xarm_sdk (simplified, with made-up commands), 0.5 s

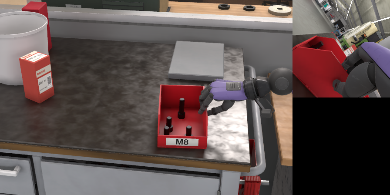R 421 257 1032, 53 -20 -83, 85 20 49, 5, tips 15 37 121, 21 60 122, 4 53 122, -12 56 119, -28 56 107. Base. Camera 416 1378 1735, 14 -85 -51, -99 -16 -1
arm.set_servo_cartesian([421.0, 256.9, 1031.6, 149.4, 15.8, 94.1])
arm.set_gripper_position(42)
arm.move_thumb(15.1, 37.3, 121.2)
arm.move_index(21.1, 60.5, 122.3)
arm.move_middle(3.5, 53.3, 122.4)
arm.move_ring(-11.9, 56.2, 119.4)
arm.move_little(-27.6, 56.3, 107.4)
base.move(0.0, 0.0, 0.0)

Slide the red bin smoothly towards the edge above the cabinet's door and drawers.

arm.set_servo_cartesian([420.0, 258.5, 1030.7, 149.1, 15.7, 94.0])
arm.set_gripper_position(109)
arm.move_thumb(14.9, 33.3, 121.3)
arm.move_index(21.1, 65.0, 122.5)
arm.move_middle(3.8, 57.6, 122.9)
arm.move_ring(-12.0, 60.4, 119.4)
arm.move_little(-28.1, 59.3, 107.5)
base.move(-0.2, 0.0, 0.0)
